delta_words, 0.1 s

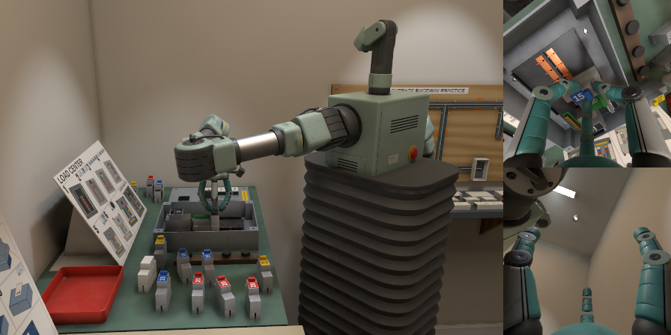R 405 259 1547, -11 -99 -11, -28 -7 96, 142, tips 0 -82 147, 71 41 147, -71 41 147. L -107 496 1231, 1 99 -16, 6 -16 -98, 22, tips 0 17 145, 17 -10 145, -17 -10 145. Base. Camera 604, 0 29 96, 100 -1 0

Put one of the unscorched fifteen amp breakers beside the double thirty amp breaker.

R right 0t500500500i500500500m500500500 L left 3 down 5 tipaway 1 cw 1 close 15t500490496i483507491m516507492 B500500500
